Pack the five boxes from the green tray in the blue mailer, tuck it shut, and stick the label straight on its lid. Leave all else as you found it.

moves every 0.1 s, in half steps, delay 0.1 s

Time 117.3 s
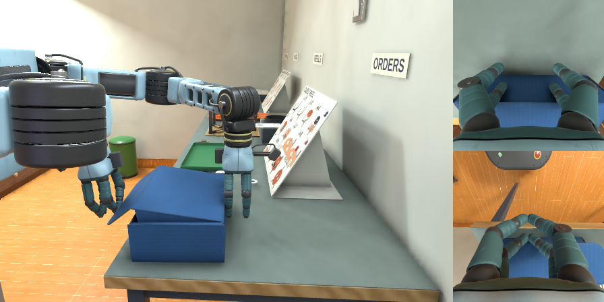C517 R437579407516599500502500600000t519493631i519506631m481506630r481493631e454517335 L506581413500600501499501400075t518545631i519454631m481454631r481545631e455524471

R559444498500500490500
R571464498 Lr500501500
R575488497
R569510496
R550528496r500503499 Lr500501500
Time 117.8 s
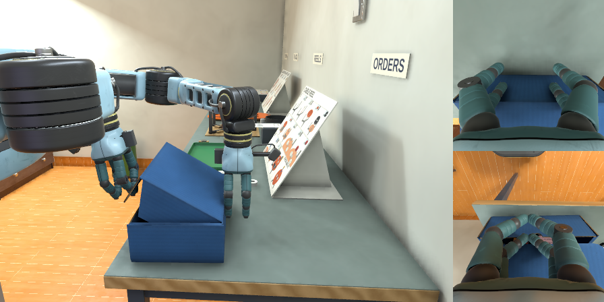C517 R447571407520598500503500600000t519493631i519506631m481506630r481493630e454514333 L506581413500600500499500400075t519545631i519454631m481454631r481545631e455524471

R528536498
R512530498
Lr500501500
R500508498
hold
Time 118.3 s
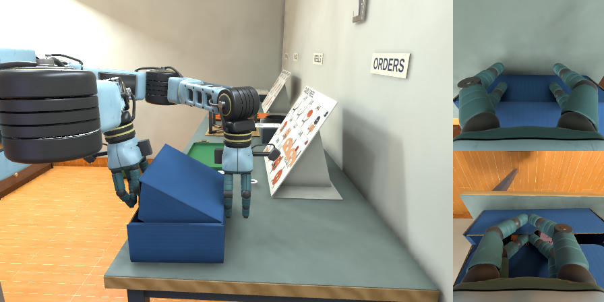C517 R454577406521598500502500600000t519493631i519506631m481506630r481493630e454517331 L506581413500600500499500400075t518545631i519454631m481454631r481546631e455524471

hold
hold
L500472502t500493500i500506500m500506500r500494500
L501446506t500487500i500512500m500512500r500488500
L499420513t500488500i500512500m500512500r500488500
